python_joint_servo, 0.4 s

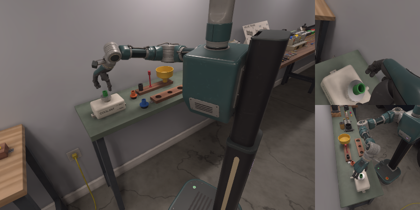R joints 79 15 -74 88 46 -86 61, 616 80 974, -1 -1 -100, 99 11 -1, 71, tips 15 4 124, 23 90 125, 7 90 125, -10 40 66, -22 39 59. Torso joints 660. Base. Camera -144 574 1389, 53 -66 -54, -80 -59 -6
arm.servo_j([1.382, 0.255, -1.283, 1.533, 0.804, -1.503, 1.067])
arm.gripper.move(0.071)
arm.move_thumb(0.015, 0.004, 0.124)
arm.move_index(0.023, 0.090, 0.125)
arm.move_middle(0.007, 0.090, 0.125)
arm.move_ring(-0.010, 0.040, 0.066)
arm.move_little(-0.022, 0.039, 0.059)
torso.move(0.660)
base.move(0.000, 0.000, 0.000)

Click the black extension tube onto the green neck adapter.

arm.servo_j([1.385, 0.302, -1.267, 1.581, 0.807, -1.525, 1.075])
arm.gripper.move(0.061)
arm.move_thumb(0.015, 0.011, 0.124)
arm.move_index(0.023, 0.083, 0.125)
arm.move_middle(0.006, 0.084, 0.125)
arm.move_little(-0.021, 0.039, 0.059)
